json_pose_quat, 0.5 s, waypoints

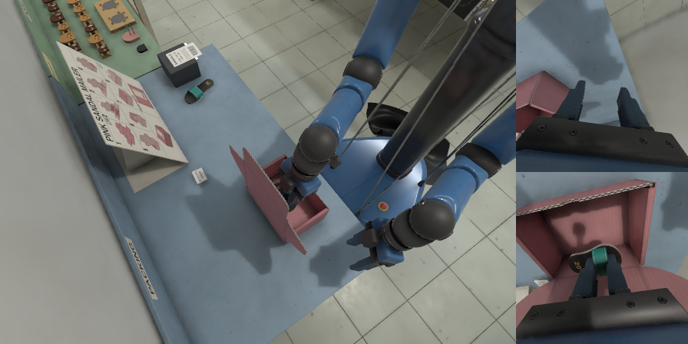R 621 29 928, 26 0 -97, 0 100 0, 20. L 563 239 903, 43 -12 -90, 57 80 17, 53. Base. Camera 821 230 1657, -21 -38 -90, -84 54 -3
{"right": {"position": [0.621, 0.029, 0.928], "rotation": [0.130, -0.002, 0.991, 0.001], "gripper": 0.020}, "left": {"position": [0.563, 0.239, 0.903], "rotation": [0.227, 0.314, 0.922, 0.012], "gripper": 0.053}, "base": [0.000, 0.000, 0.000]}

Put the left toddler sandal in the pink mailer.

{"right": {"position": [0.633, 0.031, 0.878], "rotation": [0.113, -0.002, 0.994, 0.000], "gripper": 0.000}, "left": {"position": [0.563, 0.240, 0.903]}}
